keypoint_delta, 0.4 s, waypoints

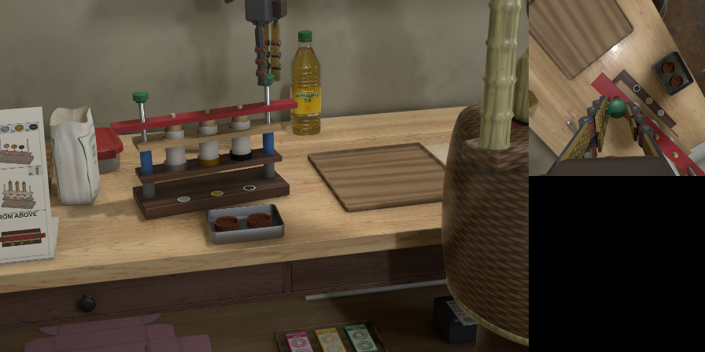R -8 470 1700, 1 100 0, -38 0 -93, 32. Camera 742, -1 39 92, 100 3 0

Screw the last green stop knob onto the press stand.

R499502501506500508496500490
